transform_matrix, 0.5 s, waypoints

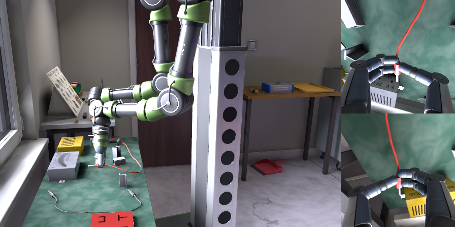R 339 -419 47, 7 2 -100, 29 96 4, 2, tips 0 -9 126, 12 8 129, -12 11 131. L 375 -42 46, 4 -19 -98, 14 97 -18, 3, tips 0 9 125, 12 -10 130, -12 -12 131. Base. Camera 498 1211 610, -31 -91 -26, -95 32 0
right matrix: -0.954 0.291 0.073 0.339 0.293 0.956 0.018 -0.419 -0.064 0.039 -0.997 0.047; gripper: 0.002; thumb: 0.000 -0.009 0.126; index: 0.012 0.008 0.129; middle: -0.012 0.011 0.131
left matrix: -0.989 0.140 0.044 0.375 0.130 0.974 -0.187 -0.042 -0.069 -0.179 -0.981 0.046; gripper: 0.003; thumb: 0.000 0.009 0.125; index: 0.012 -0.010 0.130; middle: -0.012 -0.012 0.131
base: 0.000 0.000 0.000

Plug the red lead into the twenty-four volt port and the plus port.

right matrix: -0.994 0.086 0.071 0.355 0.093 0.991 0.095 -0.395 -0.062 0.101 -0.993 0.019; gripper: 0.000; thumb: 0.000 0.007 0.114; index: 0.012 -0.006 0.120; middle: -0.012 -0.006 0.120
left matrix: -0.979 0.203 -0.004 0.403 0.187 0.893 -0.410 -0.106 -0.080 -0.402 -0.912 0.021; gripper: 0.000; thumb: 0.000 -0.005 0.115; index: 0.012 0.005 0.120; middle: -0.012 0.005 0.120
